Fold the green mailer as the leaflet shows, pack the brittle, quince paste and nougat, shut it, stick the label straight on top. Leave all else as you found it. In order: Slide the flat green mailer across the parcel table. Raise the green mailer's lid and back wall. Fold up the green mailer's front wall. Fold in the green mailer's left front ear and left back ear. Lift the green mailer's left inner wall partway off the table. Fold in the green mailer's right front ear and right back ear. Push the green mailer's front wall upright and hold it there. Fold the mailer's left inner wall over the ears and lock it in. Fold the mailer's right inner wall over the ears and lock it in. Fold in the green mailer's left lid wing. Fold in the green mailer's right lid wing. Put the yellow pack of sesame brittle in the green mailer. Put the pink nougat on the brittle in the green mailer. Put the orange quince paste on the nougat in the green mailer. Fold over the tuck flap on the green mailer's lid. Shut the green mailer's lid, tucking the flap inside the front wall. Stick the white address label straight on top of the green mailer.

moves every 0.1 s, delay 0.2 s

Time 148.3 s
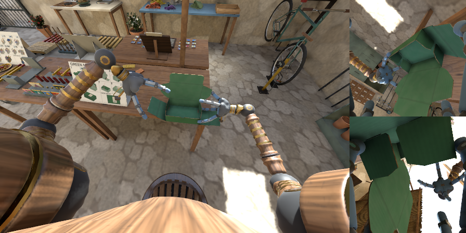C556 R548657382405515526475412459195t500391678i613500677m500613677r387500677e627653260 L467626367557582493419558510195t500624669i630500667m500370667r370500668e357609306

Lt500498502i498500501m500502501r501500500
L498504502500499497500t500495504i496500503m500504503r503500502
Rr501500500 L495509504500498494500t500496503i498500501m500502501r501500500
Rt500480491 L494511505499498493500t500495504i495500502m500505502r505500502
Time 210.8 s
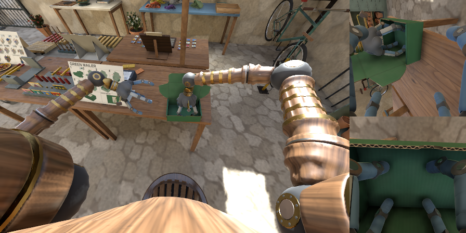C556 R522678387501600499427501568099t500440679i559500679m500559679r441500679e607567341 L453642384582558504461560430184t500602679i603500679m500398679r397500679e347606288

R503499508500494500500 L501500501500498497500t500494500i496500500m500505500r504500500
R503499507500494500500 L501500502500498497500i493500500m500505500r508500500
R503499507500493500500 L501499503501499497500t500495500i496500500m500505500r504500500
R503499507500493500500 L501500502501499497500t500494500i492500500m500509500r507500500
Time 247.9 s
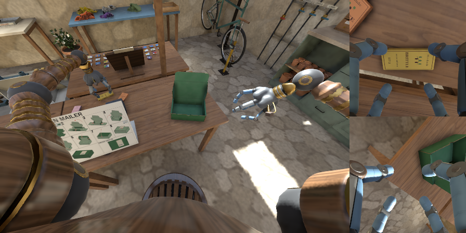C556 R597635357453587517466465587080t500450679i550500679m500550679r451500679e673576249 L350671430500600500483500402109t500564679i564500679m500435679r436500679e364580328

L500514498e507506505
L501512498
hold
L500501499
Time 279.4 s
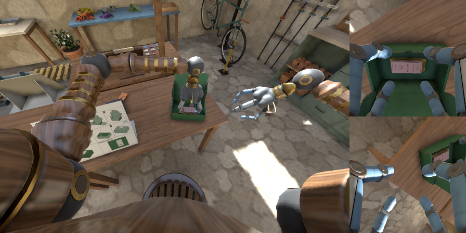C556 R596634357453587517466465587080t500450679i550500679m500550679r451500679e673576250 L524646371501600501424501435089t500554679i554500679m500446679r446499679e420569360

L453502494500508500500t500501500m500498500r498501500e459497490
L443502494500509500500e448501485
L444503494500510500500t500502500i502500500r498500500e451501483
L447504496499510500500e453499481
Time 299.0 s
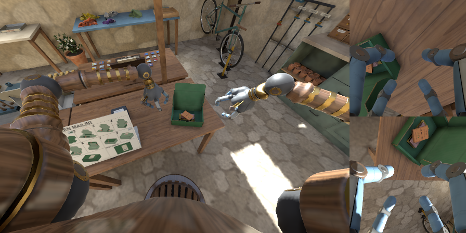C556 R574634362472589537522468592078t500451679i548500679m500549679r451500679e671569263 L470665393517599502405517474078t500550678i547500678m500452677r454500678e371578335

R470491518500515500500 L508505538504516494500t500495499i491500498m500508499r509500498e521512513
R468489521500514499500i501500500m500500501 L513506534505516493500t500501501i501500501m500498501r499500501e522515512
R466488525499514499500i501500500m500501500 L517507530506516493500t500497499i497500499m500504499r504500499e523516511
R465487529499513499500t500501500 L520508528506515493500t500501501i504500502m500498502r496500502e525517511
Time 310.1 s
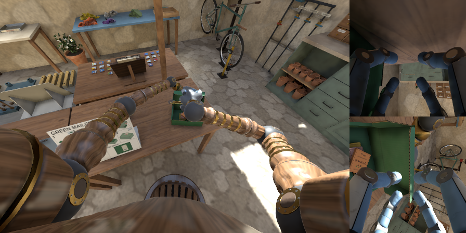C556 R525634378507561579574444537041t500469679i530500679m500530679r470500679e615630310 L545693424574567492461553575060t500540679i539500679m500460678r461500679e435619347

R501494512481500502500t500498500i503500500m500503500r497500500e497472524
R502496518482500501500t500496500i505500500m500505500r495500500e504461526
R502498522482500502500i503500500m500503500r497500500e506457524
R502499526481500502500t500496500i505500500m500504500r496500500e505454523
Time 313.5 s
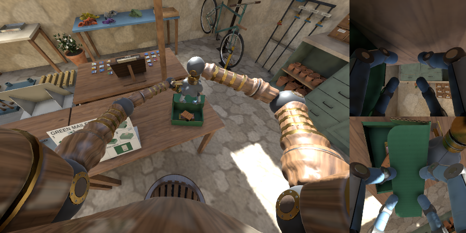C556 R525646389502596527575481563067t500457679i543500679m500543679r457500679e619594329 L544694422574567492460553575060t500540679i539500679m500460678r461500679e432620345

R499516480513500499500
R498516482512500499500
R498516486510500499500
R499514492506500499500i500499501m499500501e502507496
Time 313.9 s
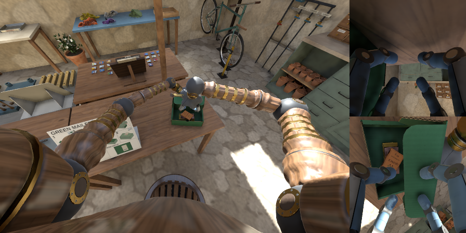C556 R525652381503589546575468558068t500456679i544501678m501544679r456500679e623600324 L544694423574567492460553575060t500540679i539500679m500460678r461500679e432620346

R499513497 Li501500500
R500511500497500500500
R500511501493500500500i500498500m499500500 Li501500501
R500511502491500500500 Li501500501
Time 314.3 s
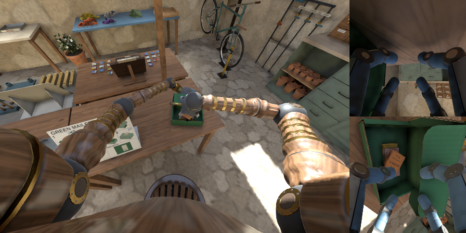C556 R525658378504584555575461554068t500456679i544501679m500544679r456500679e624603322 L544693423574567492460553575060t500540679i539500679m500460678r461500679e432620346

R499510501491499501500i499500500
R500510500494500501500m500500499e499501500
R500511499i500501500 Li499500499
R500512498503500500500m501500500
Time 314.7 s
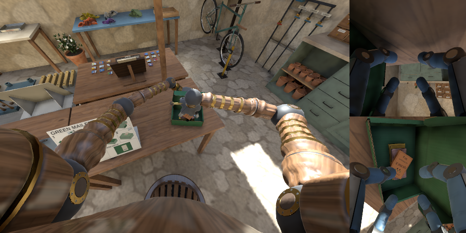C556 R525663378503590544575468559068t500456679i544499679m499544679r456500679e623605322 L544693422574567492460553575060t500540679i541500679m500460678r461500679e432620345

R500511496506500500500
R499506496
Lm500500501
hold
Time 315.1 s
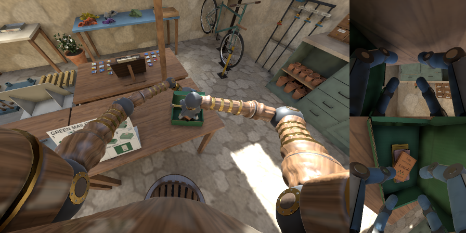C556 R525669377503589546575467558068t500456679i544500679m500544679r456500679e623608320 L544693422574567492460553575060t500540679i539500679m500460678r461500679e432620345

hold
R500481494e501491504
R499463489e501483508
R499454491497500500500e499478511
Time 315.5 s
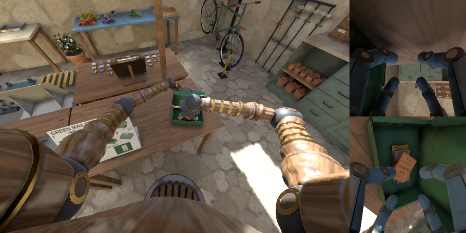C556 R525669377503588547575467557068t500456679i544500679m500544679r456500679e623608320 L544693422574567492460553575060t500540679i539500679m500460679r461500679e432620345

R499452497492500500500e496477513
R499451504489499500500e493475515
R499453510487500501500e493471516
R500461517487500501500e493461517
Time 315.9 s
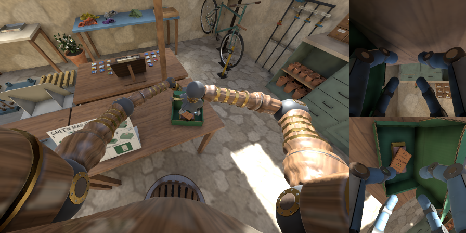C556 R525649375503591541575471560068t500456679i544500679m500544679r456500679e624600324 L544693423574567492460553575060t500540679i539500679m500460679r461500679e432620346

R501471524488500500500e493460516
R502482530490500501500e488477513
R501490535491500501500e484489512
R502495537492500501500e482492512
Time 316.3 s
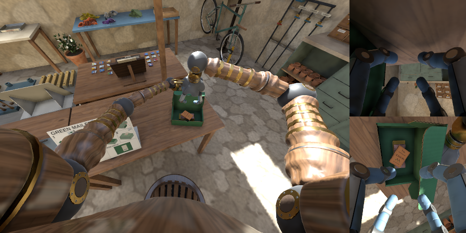C556 R525634383502597523575483564068t500456679i544500679m500544679r456500679e621584331 L544694422574567492460553575060t500540679i539500679m500460679r461500679e432620345

R502495537493500501500
R503497533493500500500
R502500528494500500500
R501504519496500500500
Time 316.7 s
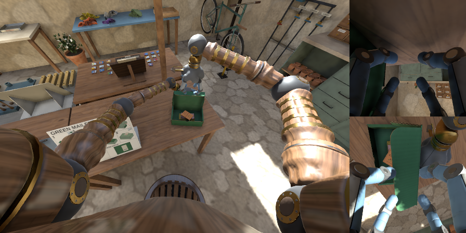C556 R526632399501600510575493566068t500456679i544500679m500544679r456500679e614580336 L544693422574567492460553575060t500540679i539500679m500460679r461500679e432620345

R500508509498500500500
R500512501
R500514495e501508498
R500512491e502507498
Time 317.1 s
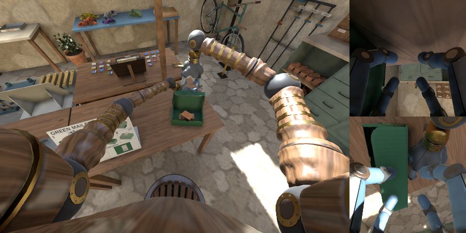C556 R526635406501600503575498566068t500456679i544500679m500544679r456500679e607579339 L544693422574567492460553575060t500540679i539500679m500460679r461500679e432620345

R499509490e502506498
R499508488e503507497
R499508487e503508497
R499509486e503508497
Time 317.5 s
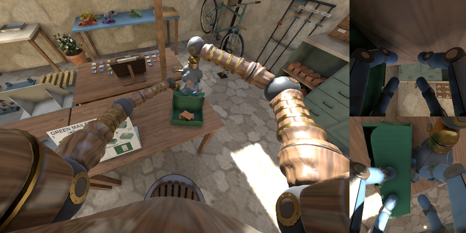C556 R526640403501600504575497566068t500456679i544500679m500544679r456500679e608582338 L544693422574567492460553575060t500540679i539500679m500460679r461500679e432620345

R499509485e504509496
R499509483e504508496
R499510482
R498511483
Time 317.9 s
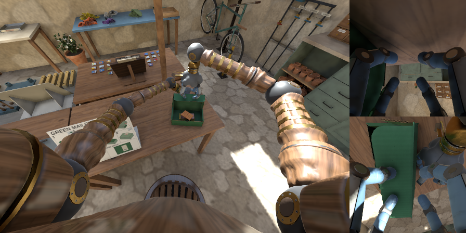C556 R526644397501600504575497566068t500456679i544500679m500544679r456500679e611585336 L544694422574567492460553575060t500540679i539500679m500460679r461500679e432620345

R498512483
R499512484r500500501
R499513485
R498514485499500500500m499500500
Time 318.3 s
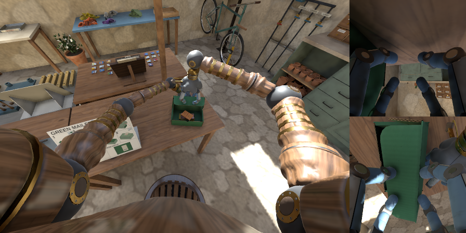C556 R525649390501600504575497566068t500456679i544500679m501544679r456500678e614589334 L544694422574567492460553575060t500540679i539500679m500460679r461500679e432620345

R499513486e503508496
R499508490i499499499e502504498
hold
Rm497498499r500501500
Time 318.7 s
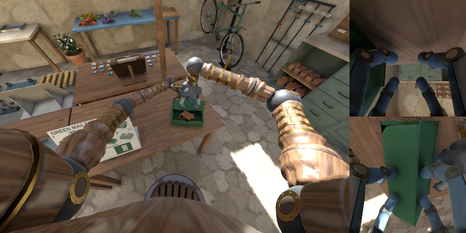C556 R525654384501600504575497566070t500456679i545502679m502545679r456500679e615593332 L544694422574567492460553575060t500540679i539500679m500460679r461500679e432620345

Ri497498499m497497499
Ri498498500m497497499
Ri498498500 L497497500501499501500
R500498501 L486490504501497503500
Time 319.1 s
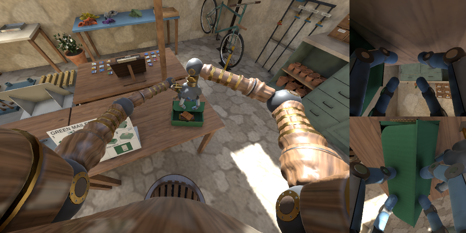C556 R525655384501600503575497566069t500456679i544500678m501545679r455499679e616593332 L544693422574567492460553575060t500540679i539500679m500460679r461500679e432620345

R500496502r502502499 L474481508500496505500
R500495502i498499500 L467477508500497506500e478481507
R499494502 L464478506500498507500e477478507
R500494502 L460477503500499509500
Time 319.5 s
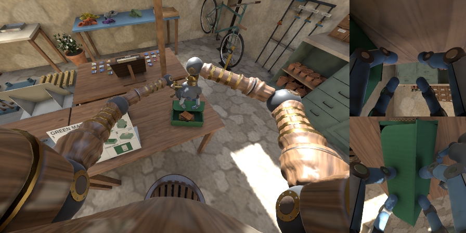C556 R525654385501600503575497566068t500456679i544499679m500544679r456499679e615593332 L536688425570571496454550573060t500540679i539500679m500460679r461500679e426618346

R500495502 L457477500500500511500
R500495502501499501500i499500500m498498500r502501500 L455479498500500510500e473478501
R500494502m499498500 L454483495500499508500e472481499
R500495502 L453489493500499506500e470488494
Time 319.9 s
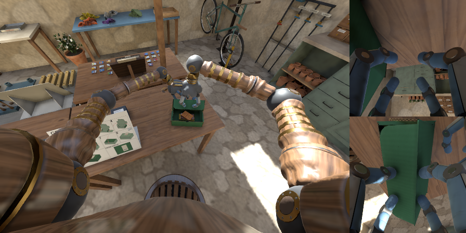C556 R525652386501600503575497566068t500456679i543499679m499544679r456500679e615592332 L518679427560580498446542573060t500540679i539500679m500460679r461500679e412608347

R500496501 L452494491500499504500e470494490
R500497500i501500500 L452498489499498503500e469499485
R500498500 L455499486499498502500e470500484
Rm500499500 L464501482499498502500
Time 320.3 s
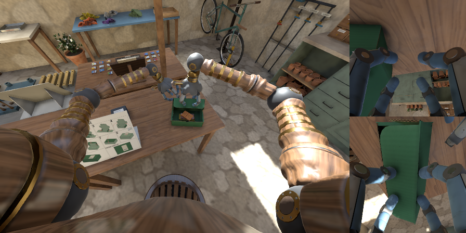C556 R525650387500600504575497567067t500456679i543499679m499543679r457501679e615591333 L497676424554584501441537571060t500540679i539500679m500460679r461500679e396602343

R500500499r501500500 L473500478
Rm501499499 L484500472499499501500
Rr500499500 L492499468e481503484
L499499467500500500500e485502487
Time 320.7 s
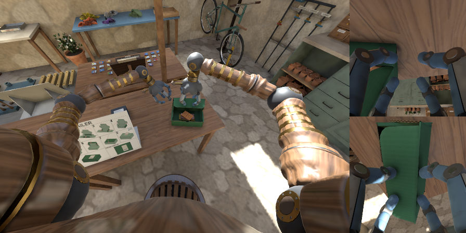C556 R525650388500600504575497567067t500456679i544499679m499543679r457501679e615590333 L482676416552586502437536569060t500540679i539500679m500460679r461500679e382603335

L503499471e489502490
Rm500501501 L506500476
Rr500499500 L507500483
L508500489
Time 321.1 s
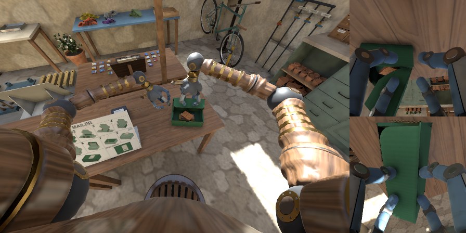C556 R525650388500600504575497567067t500456679i544499679m500542678r457501679e615590333 L482676403552586502437536569060t500540679i539500679m500460679r461500679e373603327

Rr500499500 L509499493
L509499496
L508500498
L505500498m500500499
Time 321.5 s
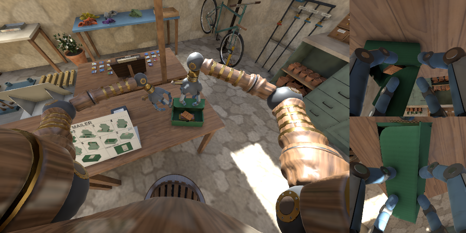C556 R525650388500600504575497567068t500456679i544499679m500544679r457500679e615590333 L485676399552586502437536569060t500540679i539500679m500460679r461500679e372604326

hold
Rr499499500
L501499499m500499500
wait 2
L502499499
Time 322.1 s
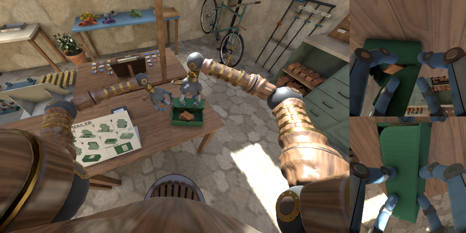C556 R525650388500600504575497567068t500456679i544499679m500544679r456500679e615590333 L487676398552586502437536569059t500540679i539500679m500461678r461500679e373605327

R502500498 Lm500499501
hold
hold
L501499499
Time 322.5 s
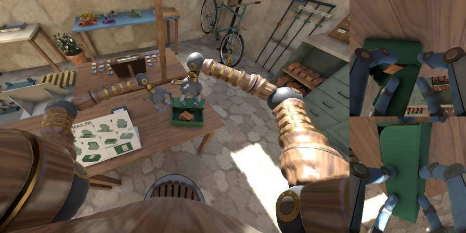C556 R526650388500600504575497567068t500456679i544499679m500544679r457499678e615591333 L487676398552586502437536569060t500540679i539500679m500460679r461500679e374605327

R500501497 L502499499
R500503496r499501501 L503500498m499500500
R501506493 L502502497
R501508490499499500500 L501504495
R500509489500499500500 L501506494
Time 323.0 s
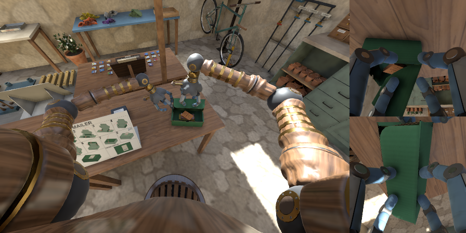C556 R525651387500600504575497567068t500456679i544500679m500544679r456499679e616591333 L487677398552586502437536569060t500540679i539500679m500460679r461500679e374605327

R500510489502500500500 L501507493
R501510489505500500500m500500499 L500507494e501501500
R501510489507500500500i499500500r501502500 L500506495
R501511488508500500500e508505493 L500506495
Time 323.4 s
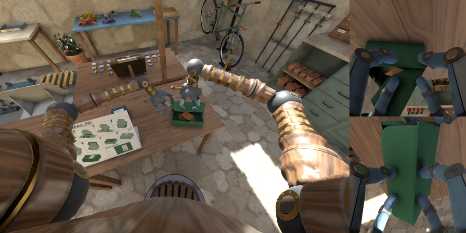C556 R525655382500600506574496567068t500456679i544500679m500544679r455499679e617594331 L488680396552586502437537569060t500540679i539500679m500460679r461500679e373607326

R501511488509500499500i499500499 L500507495
R501510489510500499500m499500500r502503499 L500507495
R500509489510500500500 L500507495
R500505493r502503499
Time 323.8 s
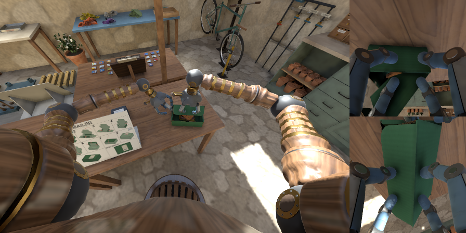C556 R525659378502598518574487566068t500456679i544501679m501544678r455499679e621597328 L487683395552586502437536569060t500540679i539500679m500460679r461500679e373608325

Ri498499500
Rm498499500
Ri498498500 L501500499
Rm498498501 Lm500500499
Rr502501500
hold
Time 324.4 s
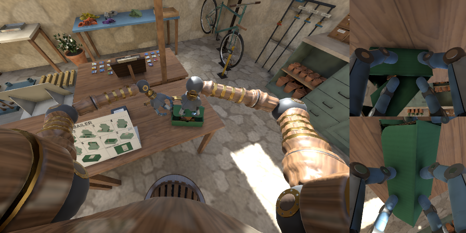C556 R525661377501597525574482564069t500456679i544501679m500545679r456501679e623599326 L487685394552586502437536569060t500540679i539500679m500460679r461500679e373609324

R501502497502499500500
R501505495505499500500m498499499r502501499 Lm500499501
R501507494506500500500
R501508494506500500500r503501499
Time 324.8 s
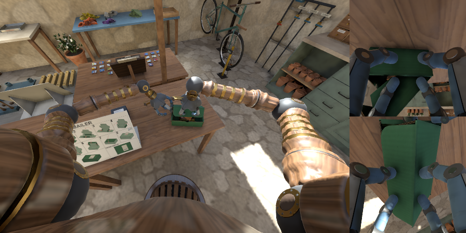C556 R525661376501596526574481565068t500456679i543500679m500544680r456500679e623599325 L487685394552586502437536569059t500540679i539500679m500461678r461500679e373609324

R501508494507500499500
R500508493507500499500m499499500 Lm500499500
R500506495505500500500e501502498 L495498502
Rr502501500 L486496506
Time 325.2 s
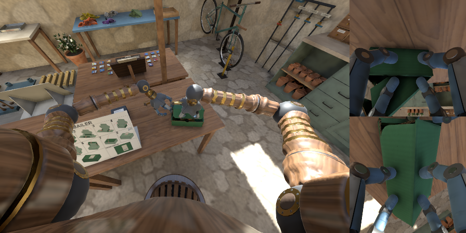C556 R525664375502594535574475562068t500456679i543500679m500543679r456500679e624602323 L487685394552586502437536569059t500540679i539500679m500461679r461500679e373609324

L484493517
L490491531
Rr501501500 L497491540e520491523
R501500499 L502492544m500501500e526490527
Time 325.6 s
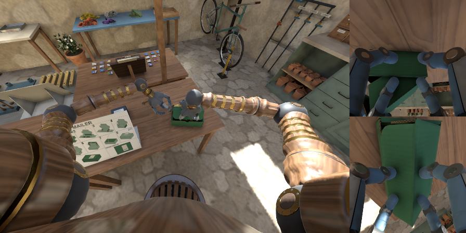C556 R525666374502592539574472561068t500456679i543500679m500543679r457500679e625602323 L482683398552586502437536569060t500540679i539500679m500460679r461500679e372608324

L510492541e530491527
L519492533500501500500
Rm500500499r501501500 L529494525501502499500
Ri500501500 L539496518501502499500
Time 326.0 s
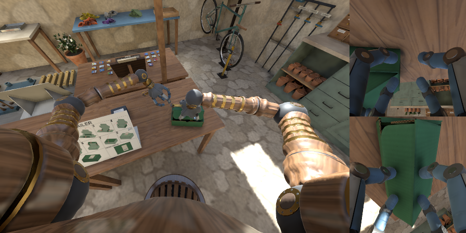C556 R525666373502592539574472561067t500456679i543499679m499543679r457500679e625602323 L483680416552585501438537569060t500540679i539500679m500460679r461500679e382604334

L544498512501502499500e539499520
Rm501500500 L547500508501502498500e538499517
Rr500501500 L546503505501501496500e537505513
Rm500501501 L544507503501501495500e536511509
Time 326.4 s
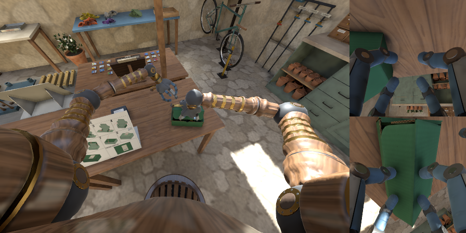C556 R525666373502592539574472561067t500456679i543500679m500543678r457500679e625602323 L498678425553584498441539571059t500540679i539500679m500461679r461500679e398603344

Rm500500501 L542510501501501494500e534515505
Ri500499500 L540514499501500493500e532518502
Rr499500500 L536515498501499492500e529519499
Rr498500500 L532515496501500492500e526518497
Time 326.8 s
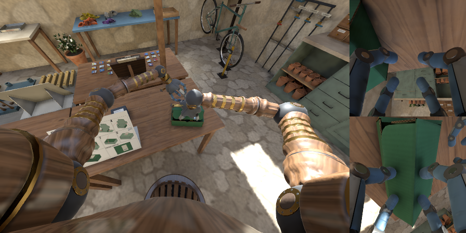C556 R525666373502592539574472561068t500456679i543501679m500544679r458500679e625602323 L518681428559581497446542573059t500540679i539500679m500461679r461500679e412607348

L527514495500500493500
Rr498501501 L522512495500500494500
L518509494501500495500
Ri501500500 L514506494501501496500
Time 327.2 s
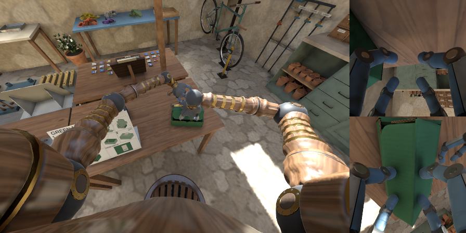C556 R525666373502592539574472561068t500456679i543500679m500544679r457500678e624602323 L533688427568574496451548573059t500540679i539500679m500461679r461500679e423614347

L510505493500501497500
L509504493500501498500
L510505493500501498500
L510505493500501497500
